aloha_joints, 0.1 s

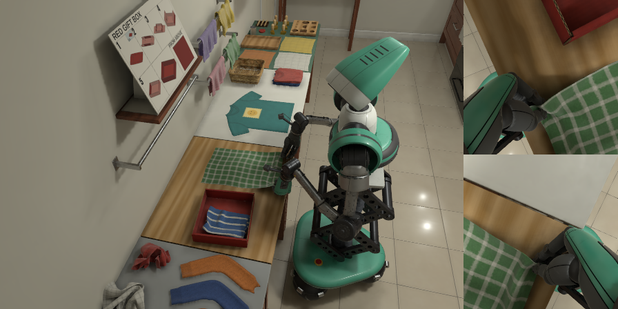R joints -2 28 -23 138 21 -101 143, 346 -104 29, 32 68 -66, -3 -69 -72, 0, tips 17 45 124, 22 53 127, 6 48 124, -13 48 122, -28 50 109. L joints -4 27 -20 138 22 -100 140, 350 113 29, 33 -68 -65, 3 -68 73, 0, tips 13 -46 123, 22 -52 126, 3 -48 126, -12 -48 121, -28 -50 109. Torso joints 256. Base. Camera 195 1247 1303, 22 -70 -68, -97 -25 -6
[-0.066, 0.470, -0.341, 2.409, 0.376, -1.750, 2.445, 0.00, 0.013, -0.046, 0.123, 0.022, -0.052, 0.126, 0.003, -0.048, 0.126, -0.012, -0.048, 0.121, -0.028, -0.050, 0.109, -0.037, 0.496, -0.400, 2.414, 0.370, -1.755, 2.495, 0.00, 0.017, 0.045, 0.124, 0.022, 0.053, 0.127, 0.006, 0.048, 0.124, -0.013, 0.048, 0.122, -0.028, 0.050, 0.109, 0.256, 0.000, 0.000, 0.000]

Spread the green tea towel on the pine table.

[-0.064, 0.470, -0.341, 2.408, 0.377, -1.752, 2.445, 0.20, 0.015, -0.024, 0.124, 0.021, -0.070, 0.126, 0.003, -0.069, 0.126, -0.013, -0.074, 0.122, -0.029, -0.072, 0.110, -0.036, 0.495, -0.399, 2.413, 0.371, -1.755, 2.496, 0.21, 0.015, 0.024, 0.124, 0.021, 0.071, 0.127, 0.005, 0.070, 0.126, -0.014, 0.073, 0.122, -0.029, 0.073, 0.110, 0.256, 0.000, 0.000, 0.000]
